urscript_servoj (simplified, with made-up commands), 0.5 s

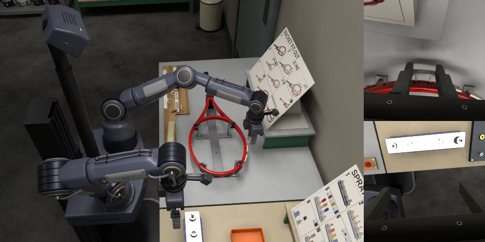R joints -46 -14 -43 88 -31 103 -3, 307 -388 345, 0 0 -100, 0 -100 0, 110. L joints -4 69 29 40 -46 84 29, 657 84 79, 0 0 -100, 5 -100 0, 35. Torso joints 522. Base. Camera 322 -901 1231, 2 70 -72, 100 -5 -3
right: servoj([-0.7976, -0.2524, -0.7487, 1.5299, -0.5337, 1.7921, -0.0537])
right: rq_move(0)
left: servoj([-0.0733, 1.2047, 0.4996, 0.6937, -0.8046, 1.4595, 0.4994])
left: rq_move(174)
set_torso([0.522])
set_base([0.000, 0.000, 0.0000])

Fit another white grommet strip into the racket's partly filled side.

left: servoj([-0.0684, 1.2003, 0.4990, 0.7028, -0.8040, 1.4555, 0.4996])
left: rq_move(255)
set_base([0.000, 0.000, 0.0002])
